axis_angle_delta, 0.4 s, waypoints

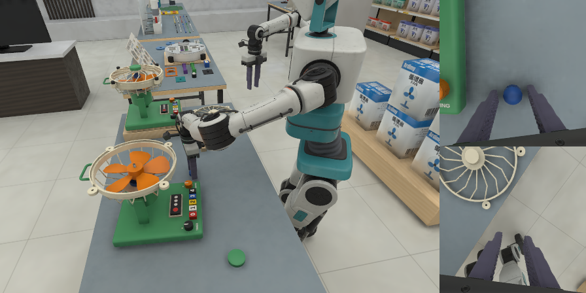R 353 -285 211, 0 0 -100, -55 -83 0, 38. L 480 229 15, 0 0 -100, 60 -80 0, 52. Base. Camera 72 980 756, 28 -76 -59, -94 -33 -2

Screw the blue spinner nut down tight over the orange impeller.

left position: 0.0 0.0 0.0; rotation: -0.37 -0.93 0.01 0.1; gripper: 0.0
base: 0.0 0.0 0.0
